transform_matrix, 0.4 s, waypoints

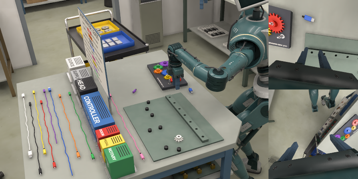R 355 -218 351, 0 0 -100, 0 100 0, 110. L 371 347 89, 0 -1 -100, -59 80 -1, 36. Base. Camera -63 1774 986, 37 -77 -52, -92 -38 -8
right matrix: -1.000 0.000 0.000 0.355 0.000 1.000 0.001 -0.218 0.000 0.001 -1.000 0.351; gripper: 0.110
left matrix: -0.805 -0.594 0.000 0.371 -0.594 0.804 -0.009 0.347 0.005 -0.007 -1.000 0.089; gripper: 0.036
base: 0.000 0.000 0.000

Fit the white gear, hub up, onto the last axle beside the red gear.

right matrix: -1.000 0.000 0.000 0.355 0.000 1.000 0.000 -0.218 0.000 0.000 -1.000 0.351
left matrix: -0.787 -0.617 0.007 0.319 -0.617 0.787 -0.003 0.505 -0.004 -0.007 -1.000 0.088
